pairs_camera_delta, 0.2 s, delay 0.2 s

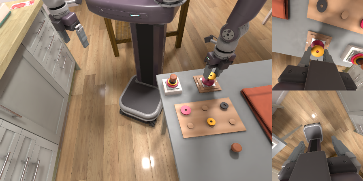R -262 -214 629, 9 56 82, -91 -29 30, 94. L 343 -73 657, 9 56 82, -98 19 -2, 43. Base. Camera 605, -10 -56 -82

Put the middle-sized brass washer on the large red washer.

R: position x=+0 y=+0 z=+0 | L: position x=+1 y=-2 z=+2 rotation rx=+0.1 ry=+0.1 rz=-0.1 grip=-10 | base forward=+0 left=+0 turn_left=+0.0
